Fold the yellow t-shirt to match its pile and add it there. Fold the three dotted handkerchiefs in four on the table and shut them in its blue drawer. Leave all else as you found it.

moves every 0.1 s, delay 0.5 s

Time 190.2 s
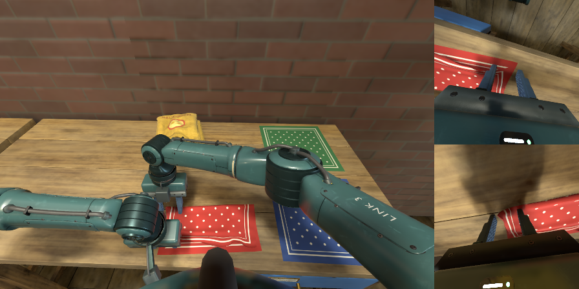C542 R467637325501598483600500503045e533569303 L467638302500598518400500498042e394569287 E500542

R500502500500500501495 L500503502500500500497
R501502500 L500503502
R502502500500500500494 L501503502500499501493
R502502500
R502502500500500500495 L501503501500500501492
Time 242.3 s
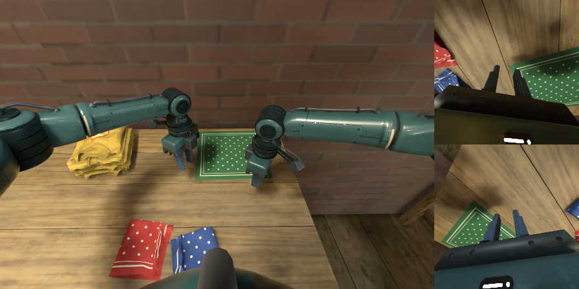C542 R533620344499600505454504411027e596549303 L476620357501600495545504589030e423553308 E500542

R509510521499486500497 L511510505502485501500
R508511521499486499500 L511511503502486500500
R505509518499488499500 L509509502501489500500
R503505509499493500500 L505505501500494501500
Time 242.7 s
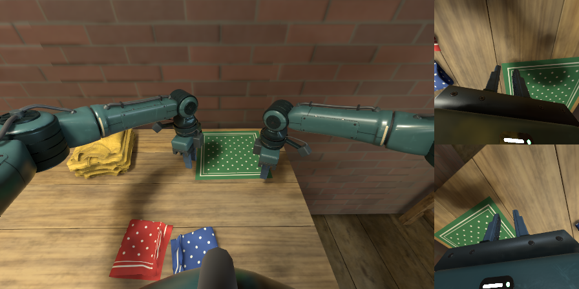C542 R539623353499600502475502403027e594551304 L480623361501600497525503597026e429555310 E500542

R501501502500498500500
hold
hold
hold
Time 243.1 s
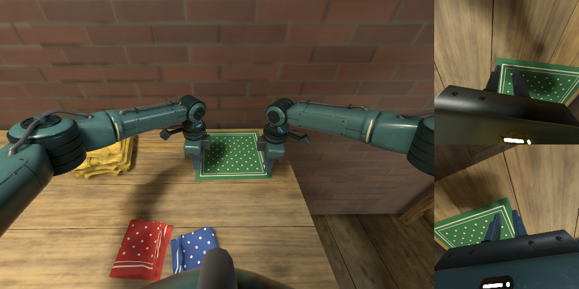C542 R543629364500600500499500400024e587554306 L486629363500600500501500600026e434558310 E500542

hold
R501504500 L500505500500500500497
R501509500500500500497 L500510499500500500495
R500511499 L500512498
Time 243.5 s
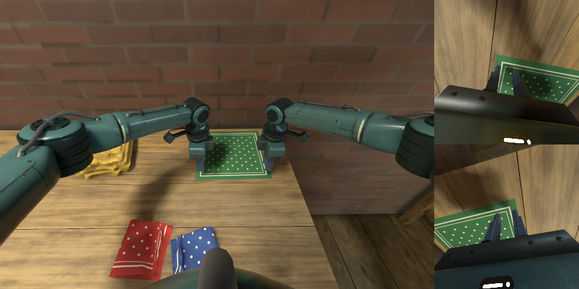C542 R544629364500600500500500400024e587554306 L486629363500600500500500600026e435558310 E500542

R500509500 L500511499e500501499
R500508500 L500510499
R500508500 L500508500
R500507500 L500507499
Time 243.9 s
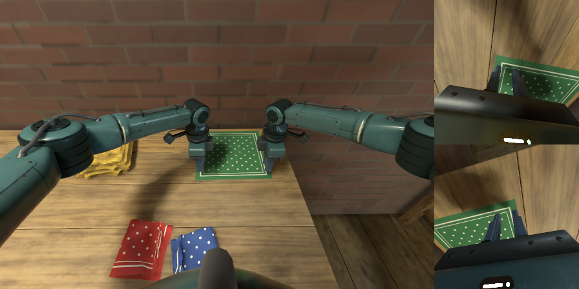C542 R544631364500600500500500400024e587555306 L486631363500600500500500600021e436559310 E500542

R500506499 L500506500
R500505500 L500506500
R500505500 L501505500
R500505500 L501504500
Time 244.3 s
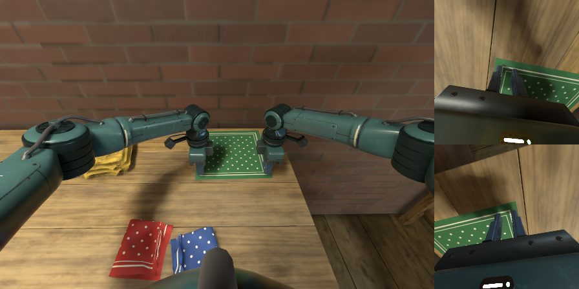C542 R544634364500600500500500400021e586557306 L486635362500600500500500600021e436560310 E500542

R500504500 L500504500
hold
L500503500500500500497
R500503500500500500497
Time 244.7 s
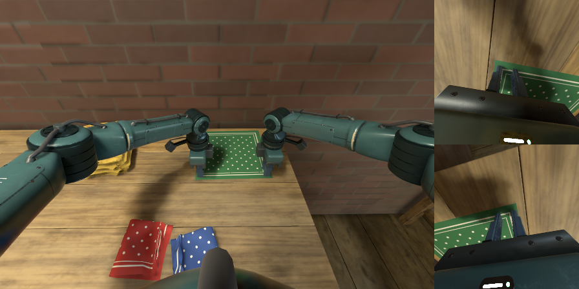C542 R544637364500600500500500400021e585559306 L486637362500600500500500600021e437562309 E500542

hold
hold
hold
R497503495 L496503496
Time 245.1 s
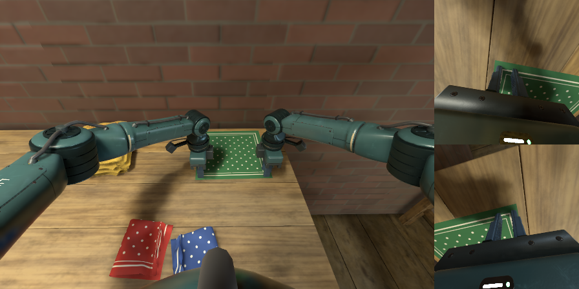C542 R544637364500600500500500400021e585559306 L486638363500600500500500600018e438562310 E500542

R494503490 L493503491
R493503488499500500503 L491502489500500500503
R493503488e502497500 L491502489500500500503
R493503488 L492503489
R493502487499500500497 L492503489499500500497
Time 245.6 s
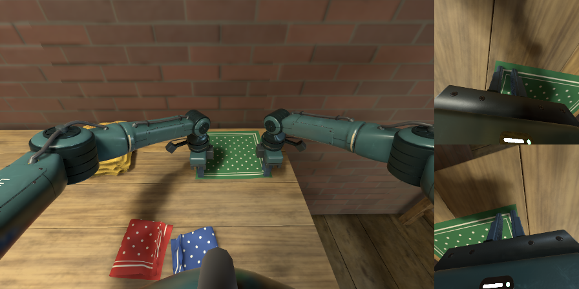C542 R544637364500600501500501400018e586559306 L486638362500600500500500600018e436562310 E500542

R493502487 L492503489
R494502488 L493502489
R495502488 L494502488
R496502487 L494502488
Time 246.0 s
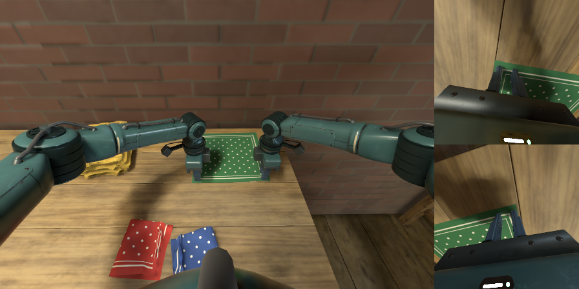C542 R541637360500600501500501400021e587558306 L483638358500600501500499600021e429562309 E500542

R497502487 L495502488
R498502487 L496502488500499500503
R498502487 L497502488499500500503
R499502487 L498502488499500500500
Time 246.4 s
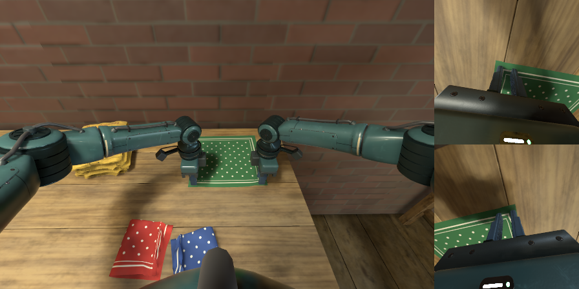C542 R538637355499600501500501400018e589558305 L480638353500600500500500600018e424561307 E500542

R499502487 L498502487500500500497
R499502487 L498502487
R499502486 L498502487e493497498
R499502486 L498502487
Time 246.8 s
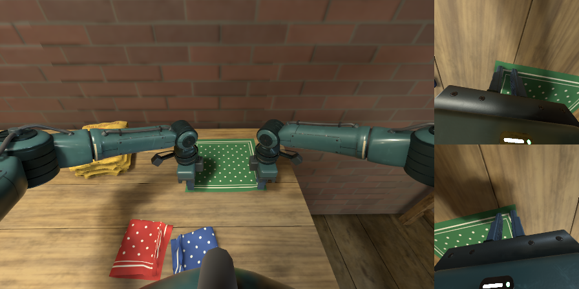C542 R536637349499600501500501400018e591557304 L479638348500600500500500600021e420561306 E500542

R499502487 L498502487
R499502487 L498502487
R500502486e505496498 L498502487499500500503
R500502485 L498502486
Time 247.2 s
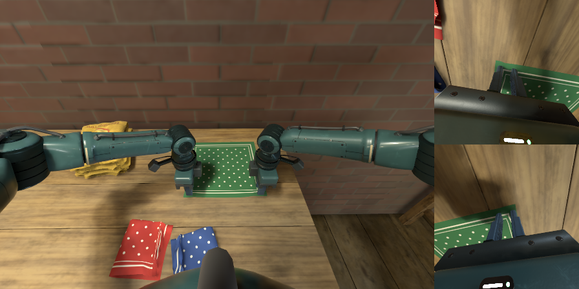C542 R536637343499600500500500400018e594557303 L478638343500600501500499600018e417561305 E500542

R500502486 L498502486
R500502486 L499502486500500501497
R500502485 L499502486
R501502485 L499502486499500500500
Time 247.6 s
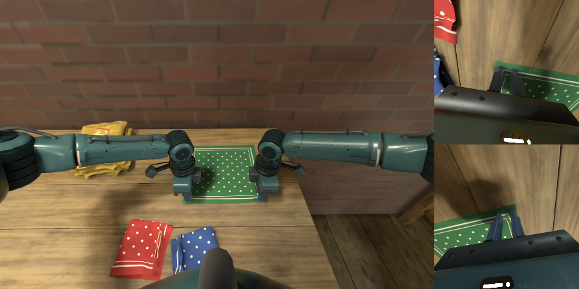C542 R535637339499600500500500400018e596556302 L478638338500600501500499600018e414560304 E500542

R501501485 L499502486
R500501486 L499502486
R500501492500500499503 L499502490
L499502496500499500503
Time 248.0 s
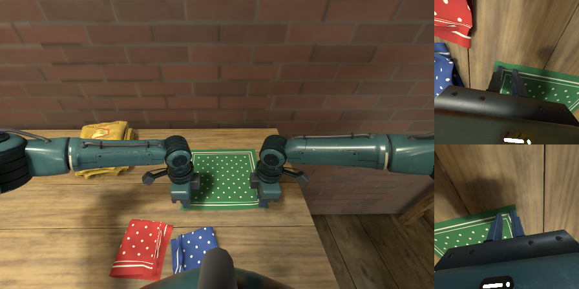C542 R535637333499600500500500400018e598556301 L478638332500600501500499600017e412560303 E500542

R500501499
R500501500499500500497 L499502499499500500500
L499502499499500500497
hold
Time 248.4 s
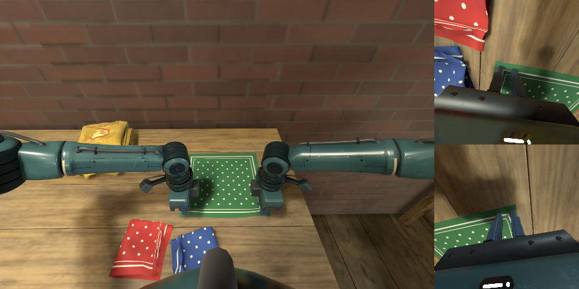C542 R535637327500600500500500400021e600556300 L477638327500600501500499600018e410561302 E500542

hold
R500497500 L499497500
R500492500 L499491500
R500488500 L500486500
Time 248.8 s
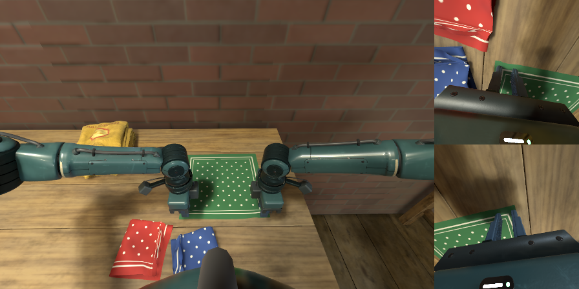C542 R535637327500600500500500400018e600556300 L477638327500600500500500600020e410561302 E500542

R500486500500500500506 L500484500500500500506
R500484502 L500482502e499488502
R500482504500500500506 L500481503500500500510
R500480507 L500479506
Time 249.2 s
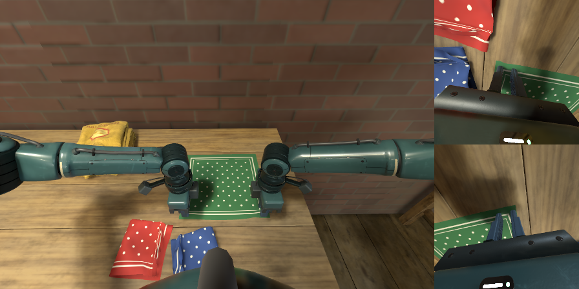C542 R535636327500600500500500400018e600555299 L477637326500600500500500600017e409560302 E500542

R500478509500500500504 L500477509500500500503
R501476513 L500475513
R501474516500500500504e499485502 L499474515500500501504
R501472518e497484503 L500472518
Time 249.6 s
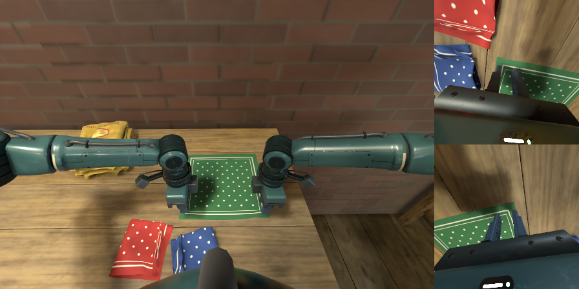C542 R535630327500600500500500400027e601552299 L477630327500600500499500600027e408556302 E500542

R500470520500500500504e495485504 L500470521500500500504
R500468523 L500468523
R501466525500500500504 L500467525500500500504
R501463527 L500465527
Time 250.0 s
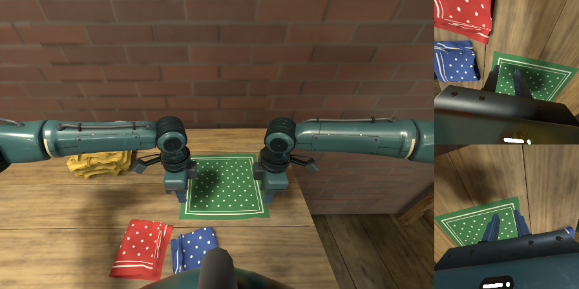C542 R535620332500600500500500400035e601547300 L477619331500600500499500600035e409550303 E500542

R500465526 L500466526
R500478516 L500479516e508488503
R500493505 L500493505e503493501
L500500501
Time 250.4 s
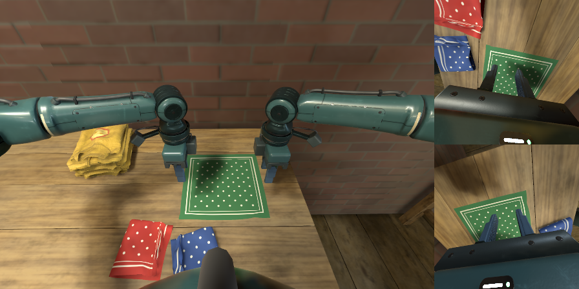C542 R535605341500600500500500400043e598540302 L477605341500600500499500600043e412544305 E500542

hold
hold
hold
R500502500 L500502500
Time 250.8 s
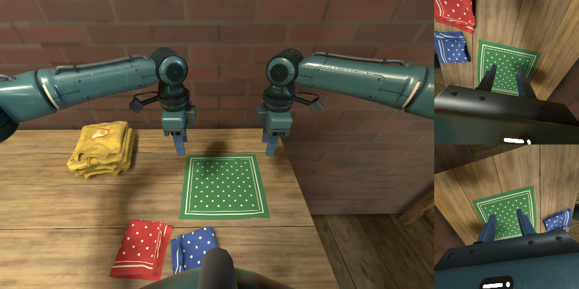C542 R536594350500600500500500400043e595537303 L477594349500600500499500600043e415539306 E500542

R500507500e500505500 L500507500e500506500
R500514500e500511500 L500513500e500513500
R500519500e500517500 L500519500e500518500
R500522500e500520500 L500523500e499520500
R500520500e500518500 L500520499e499518500
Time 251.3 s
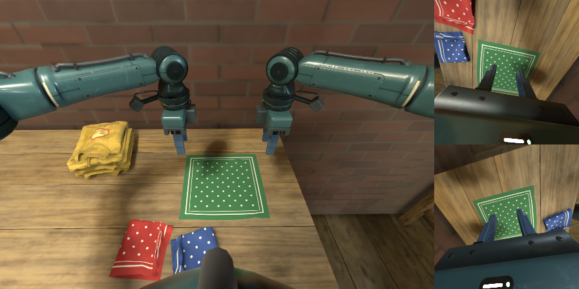C542 R536594350500600500500500400043e595537303 L477594350500600500499500600043e415539307 E500542

R500514500e500515500 L499514500e500515500
R500515500e500516500 L500515500e500516500
R500516500e500516500 L500517500e500517500
R500517500e500516500 L500517500e500516500
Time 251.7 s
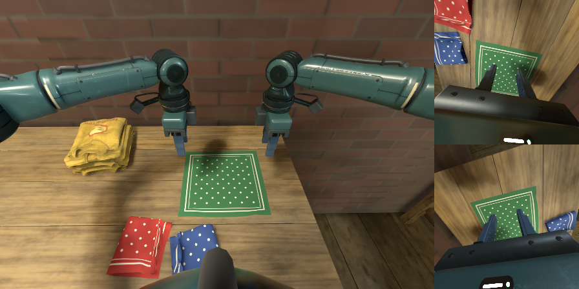C542 R536596350500600500500500400043e595537303 L477596350500600500499500600043e415540306 E500542

R500516500e500516500 L500516500e500516500
R500516500e500516500 L500516500e500516500
R500515501e500516500 L500516500e500516500
R500514500e500515500 L500514500e500515500
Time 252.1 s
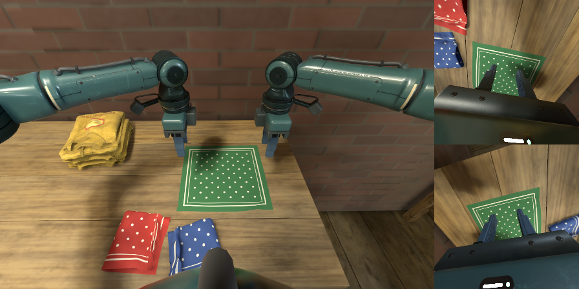C542 R536596350500600500500500400043e595537303 L477596350500600500499500600043e415539306 E500542

R500515500e500515500 L500514500e500515500
R500515500e500515500 L500515500e500515500
R500515500e500515500 L500515500e500515500
R500514500e500515500 L500515500e500515500
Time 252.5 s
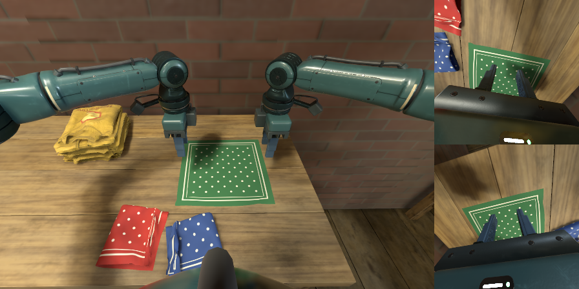C542 R536596350500600500500500400043e595538303 L477596350500600500499500600043e415540306 E500542

R500514500e500514500 L500514500e500514499
R500510500e500513499 L500510500e500513500
R500504500 L500504500
hold
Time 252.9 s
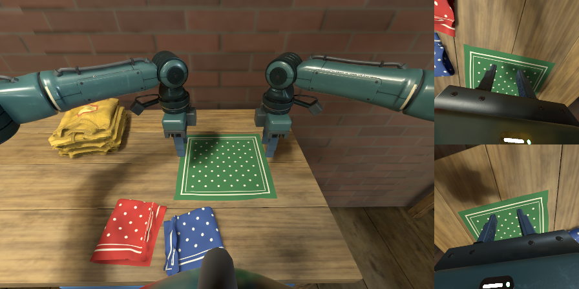C542 R536596350500600500500500400043e595538303 L477596350500600500499500600043e415540306 E500542

hold
hold
hold
R500501511 L500501510
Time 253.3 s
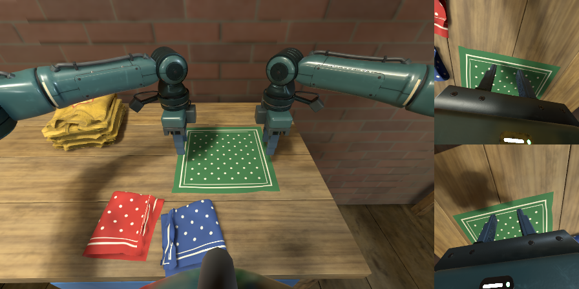C542 R536593350500600500500500400043e595536303 L477593350500600500499500600043e415538306 E500542

R499502521 L499502521
R499503525 L499503525
R499503525 L499502525
R499502525 L499502525
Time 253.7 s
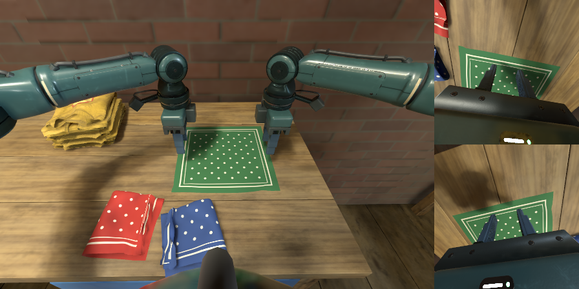C542 R536593351500600500500500400043e595536303 L477593350500600500500500600043e415539306 E500542

R499502525500500500500 L500503525
R499502525 L500503524
R499502525 L499502524
R499502526 L499502525
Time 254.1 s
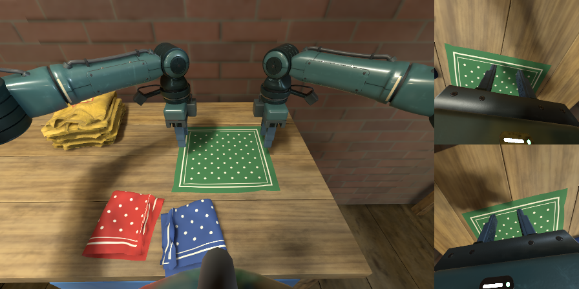C542 R535594360500600500500500400043e588537307 L476594360500600500499500600043e421540309 E500542

R499502526 L500502525
R499502525 L500502525
R499502523 L499501523
R500501514 L499501514501500501500
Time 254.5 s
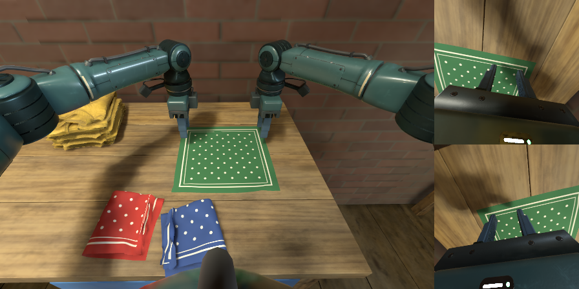C542 R535595372500600499500499400043e577539310 L476595370500600499499501600043e431541311 E500542

R500500505
L499500501
R500500501500500500500
hold
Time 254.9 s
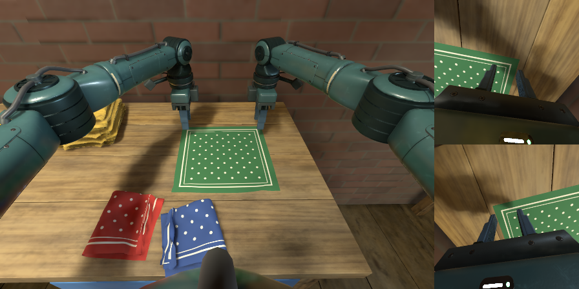C542 R534596382500600499501499400043e560541312 L476596381501600499500501600043e446542312 E500542

hold
R500503500 L500504500
R501507500 L500507500
R500508500 L500509500
